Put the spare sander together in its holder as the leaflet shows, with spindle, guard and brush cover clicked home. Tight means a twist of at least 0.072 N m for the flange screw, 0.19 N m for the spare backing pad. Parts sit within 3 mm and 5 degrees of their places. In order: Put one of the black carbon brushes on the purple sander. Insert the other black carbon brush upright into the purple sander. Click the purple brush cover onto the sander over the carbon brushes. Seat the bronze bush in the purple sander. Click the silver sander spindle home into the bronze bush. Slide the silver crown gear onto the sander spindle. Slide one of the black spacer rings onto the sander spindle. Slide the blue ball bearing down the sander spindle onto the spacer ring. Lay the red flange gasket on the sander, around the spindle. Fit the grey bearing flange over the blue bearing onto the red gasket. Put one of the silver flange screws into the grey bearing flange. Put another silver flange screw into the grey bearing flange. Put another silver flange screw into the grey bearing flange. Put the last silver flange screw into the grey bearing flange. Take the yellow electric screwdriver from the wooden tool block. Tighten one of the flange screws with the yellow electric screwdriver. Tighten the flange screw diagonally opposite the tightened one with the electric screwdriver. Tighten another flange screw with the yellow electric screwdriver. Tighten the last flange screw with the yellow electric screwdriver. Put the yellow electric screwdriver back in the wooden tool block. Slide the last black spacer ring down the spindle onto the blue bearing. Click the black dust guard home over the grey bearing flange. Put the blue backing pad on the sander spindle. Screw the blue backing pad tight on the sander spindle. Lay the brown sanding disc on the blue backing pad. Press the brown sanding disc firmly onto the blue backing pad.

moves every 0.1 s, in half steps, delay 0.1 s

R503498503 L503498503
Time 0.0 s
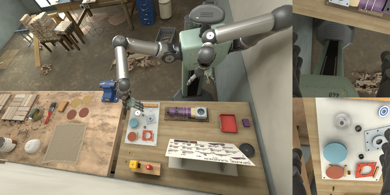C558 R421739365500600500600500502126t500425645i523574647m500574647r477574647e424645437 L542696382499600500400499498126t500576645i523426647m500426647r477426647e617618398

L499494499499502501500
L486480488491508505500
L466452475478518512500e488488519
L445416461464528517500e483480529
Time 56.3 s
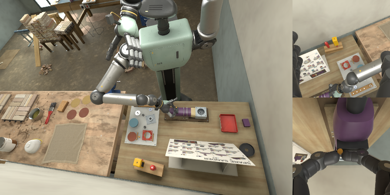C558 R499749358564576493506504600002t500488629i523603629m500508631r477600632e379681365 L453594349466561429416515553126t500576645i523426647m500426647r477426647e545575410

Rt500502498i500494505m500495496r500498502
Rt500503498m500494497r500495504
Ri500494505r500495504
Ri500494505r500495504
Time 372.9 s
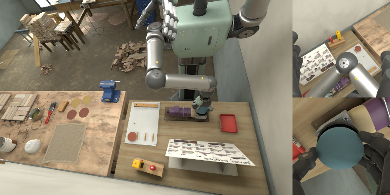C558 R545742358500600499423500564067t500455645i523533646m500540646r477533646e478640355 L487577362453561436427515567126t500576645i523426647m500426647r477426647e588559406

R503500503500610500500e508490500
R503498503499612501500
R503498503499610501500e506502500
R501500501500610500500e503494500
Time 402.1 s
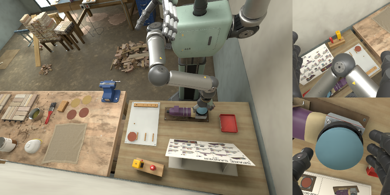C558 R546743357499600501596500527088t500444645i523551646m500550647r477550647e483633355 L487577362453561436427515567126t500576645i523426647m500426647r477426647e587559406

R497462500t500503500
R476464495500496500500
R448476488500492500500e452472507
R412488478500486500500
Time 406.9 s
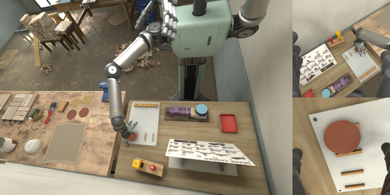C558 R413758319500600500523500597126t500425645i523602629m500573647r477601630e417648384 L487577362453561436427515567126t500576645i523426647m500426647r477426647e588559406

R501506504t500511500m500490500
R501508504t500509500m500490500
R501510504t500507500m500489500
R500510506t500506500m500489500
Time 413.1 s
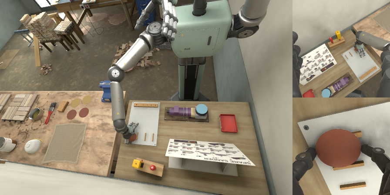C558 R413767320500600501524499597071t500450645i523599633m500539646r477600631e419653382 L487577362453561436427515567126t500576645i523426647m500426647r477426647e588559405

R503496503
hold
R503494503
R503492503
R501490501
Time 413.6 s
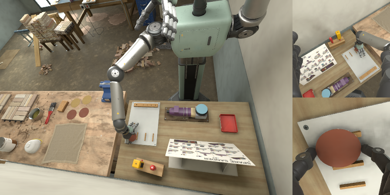C558 R413767321501600501524499597071t500450645i523598633m500539646r477600632e419653383 L487577362453561436427515567126t500576645i523426647m500426647r477426647e588559406

R503488500
R504490502
R503494503
hold
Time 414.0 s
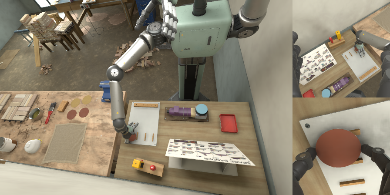C558 R413765321501600501524499597071t500450645i523598633m500539646r477600632e419652383 L487577362453561436427515567126t500576645i523426647m500426647r477426647e588559406

hold
R511474503
R527450508
R556438516
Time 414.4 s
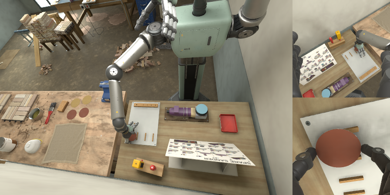C558 R414762320500600500524499597071t500450645i523598633m500539646r477600632e418651384 L486577362453561436427515567126t500576645i523426647m500426647r477426647e588559406

R585440524
R604448529
R611456531501498501500
R615464530e510480488
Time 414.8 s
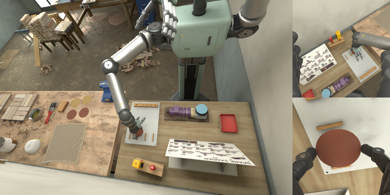C558 R429751325500600500524500597071t500450645i523598633m500539646r477600632e414644388 L487577362453561436427515567126t500576645i523426647m500426647r477426647e588559406

R616468528
R616472531
R619472531501498499500
R616474531
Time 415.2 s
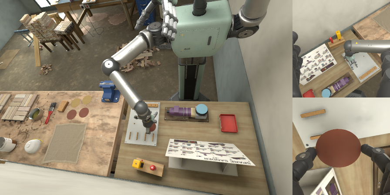C558 R458743332499600501523500597071t500450645i523598633m500539646r477600632e416640385 L487577362453561436427515567126t500576645i523426647m500426647r477426647e588559405

R615478530
R616480531e550494454
R616480531500498500500e561474449
R616482531e568472447
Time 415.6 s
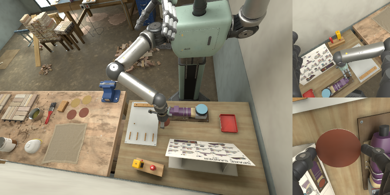C558 R482739339500600501522499597071t500450645i523598633m500539646r477600632e425639376 L487577362454561436427515567126t500576645i523426647m500426647r477426647e588559406

R619482531e577480448
R619484531501498499500e590474450
R619486531e594478454
R619488531e601492458
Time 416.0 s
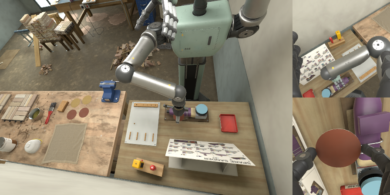C558 R508735346500600501521499598071t500450645i523598633m500539646r477600632e442633365 L487577362454561436427515567126t500576645i523426647m500426647r477426647e588559406

R616490531e602498466
R620492533e610482472
R613496531500498500500e610486480
R602502528
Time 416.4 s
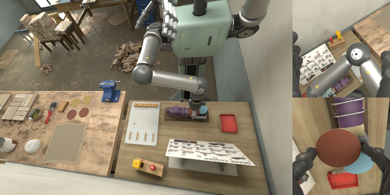C558 R533734352500600501521499598071t500450645i523598633m500539646r477600632e465630357 L487577362454561436427515567126t500576645i523426647m500426647r477426647e587559406

R588510525
R559516516
R531518510
R510510505
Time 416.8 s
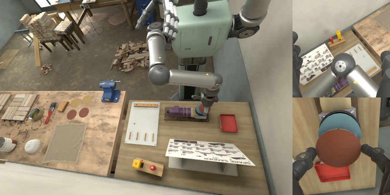C558 R550737357499600502520498598071t500450645i523598633m500539646r477600632e483633355 L487577362453561436427515567126t500576645i523426647m500426647r477426647e587559406

hold
R500500503
hold
hold
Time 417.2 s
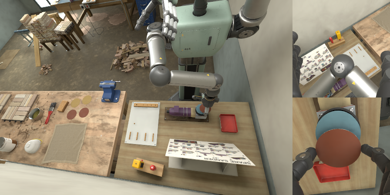C558 R550738357500600502520498598071t500450645i523598633m500539646r477600632e485634355 L487577362453561436427515567126t500576645i523426647m500426647r477426647e587559406

hold
R499500501
hold
hold
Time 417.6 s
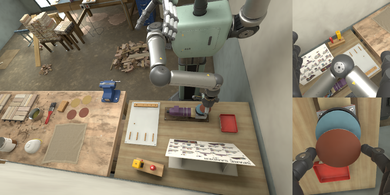C558 R550738357500600502520498598071t500450645i523598633m500539646r477600632e485634355 L487577362453561436427515567126t500576645i523426647m500426647r477426647e587559406

hold
R500498503
hold
R493500504
R481502506
R476502509499500499500
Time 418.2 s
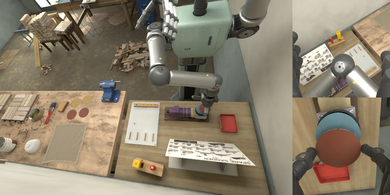C558 R549738357500600502520498598071t500450645i523598633m500539646r477600632e484634355 L487577362453561436427514567126t500576645i523426647m500426647r477426647e587559406

R478502509
R487504507
R496508504
R500508503
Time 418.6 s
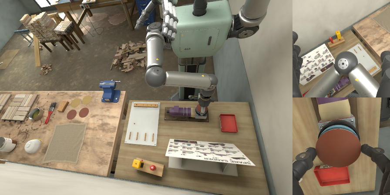C558 R545739358500600501520499598071t500450645i523598633m500539646r477600632e479635355 L487577362453561436427515567126t500576645i523426647m500426647r477426647e587559406

hold
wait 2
R501500501
R501502501
R500504503
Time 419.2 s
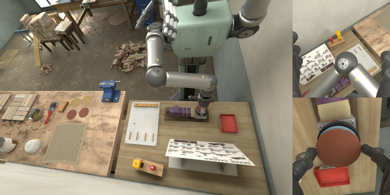C558 R545740358500600501520499598071t500450645i523598633m500539646r477600632e480635355 L487577362453561436427515567126t500576645i523426647m500426647r477426647e587559406

hold
R500502503
hold
hold
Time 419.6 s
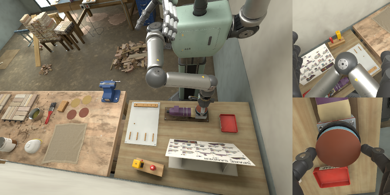C558 R545741358500600501520499598071t500450645i523598633m500539646r477600632e480636355 L487577362453561436427515567126t500576645i523426647m500426647r477426647e587559406

hold
Rt500501500i500501499m500499500
Rt500501500i500501500m500501500
Rt500499500
Rt500499500i500501499m500501500
Rt500498500i500500501m500501500
Rt500498500i500498502m500502500
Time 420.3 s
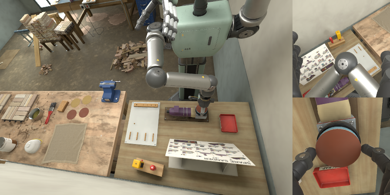C558 R545741358500600501520499598073t500450645i523598633m500540646r477600632e480636355 L487577362453561436427515567126t500576645i523426647m500426647r477426647e587559406

Rt500494500i500500501m500506500
Rt500494500i500502498m500511500r500501499
Rt500496500i500504496r500502498
Rt500499500i500504496
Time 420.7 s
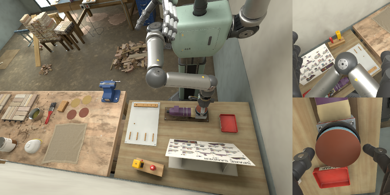C558 R545741358500600501520499598082t500446645i523597634m500545647r477600632e480636355 L487577362453561436427515567126t500576645i523426647m500426647r477426647e587559406

Rt500501500r500503497
Rt500502500i500503498
R500488500t500503500r500504496
R499472499t500502500i500504496
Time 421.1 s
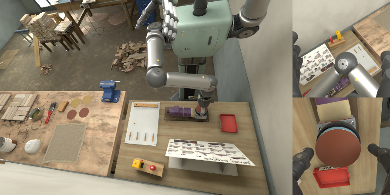C558 R545741358500600501520499598088t500446645i523598633m500551646r477600632e480636355 L487577362453561436427515567126t500576645i523426647m500426647r477426647e587559406

R496470481i500504496
R492482453
R488500440e493492501
R489508444
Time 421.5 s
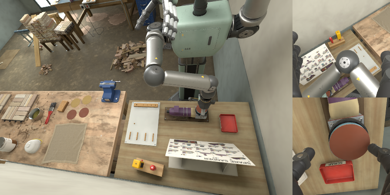C558 R544736351500600501520499598086t500447645i523602629m500551646r477600632e478633355 L487577362453561436427515567126t500576645i523426647m500426647r477426647e587559406

R494508464
R498504486500500500500
hold
hold
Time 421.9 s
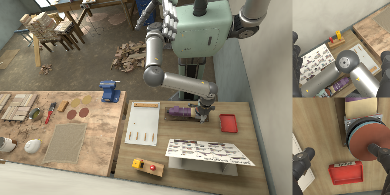C558 R542738345500600502520498598086t500447645i523603629m500551646r477600632e478633355 L487577361453561436427514567126t500576645i523426647m500426647r477426647e587559406

hold
hold
R501504501
R500508503
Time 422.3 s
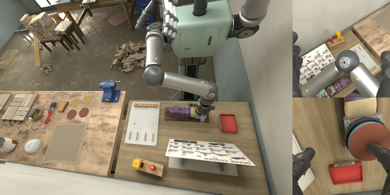C558 R543738345500600501520499598086t500447645i523603629m500551646r477600632e478633355 L487577362453561436427515567126t500576645i523426647m500426647r477426647e587559406

R500508503
R500508503
R500508503
hold
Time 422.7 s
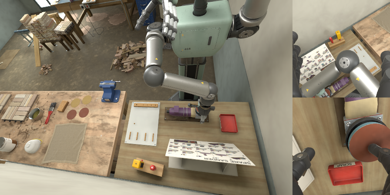C558 R543739345501600502520498598087t500447645i523603629m500551646r477600632e478634355 L487577362453561436427515567126t500576645i523426647m500426647r477426647e587559406

Rm500500501
hold
hold
hold
R500484503m500500502
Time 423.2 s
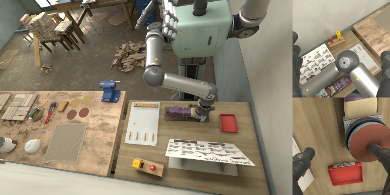C558 R543739345501600503520497598087t500447645i523603629m500551646r477600632e478634355 L487577362453561436427515567126t500576645i523426647m500426647r477426647e587559406

R500460503
R501434501
R500424503m500499499
R500430503
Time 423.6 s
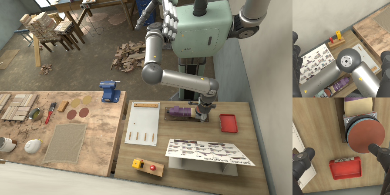C558 R543729345501600501520498598087t500447645i523603629m500552648r477600632e476629356 L487577362453561436427514567126t500576645i523426647m500426647r477426647e587559406

R500446503m500500499
R501472501
R501490501
hold
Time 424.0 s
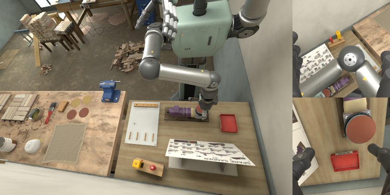C558 R542720345500600501520499598086t500447645i523603629m500551647r477600632e475622357 L487577362453561436427515567126t500576645i523426647m500426647r477426647e587559406

hold
hold
hold
hold
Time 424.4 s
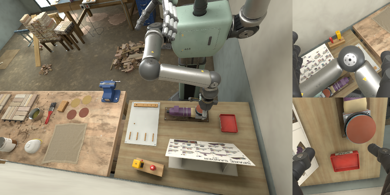C558 R542720345500600501520499598086t500447645i523603629m500551647r477600632e475622357 L487577362453561436427515567126t500576645i523426647m500426647r477426647e587559406

hold
hold
hold
hold
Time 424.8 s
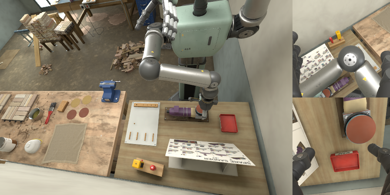C558 R542720345500600501520499598086t500447645i523603629m500551647r477600632e475622357 L487577362453561436427515567126t500576645i523426647m500426647r477426647e587559406

hold
hold
hold
hold
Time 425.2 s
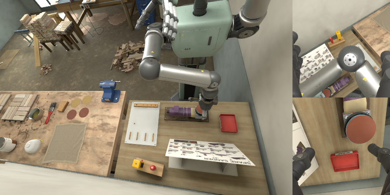C558 R542720345500600501520499598086t500447645i523603629m500551647r477600632e475622357 L487577362453561436427515567126t500576645i523426647m500426647r477426647e587559406

done
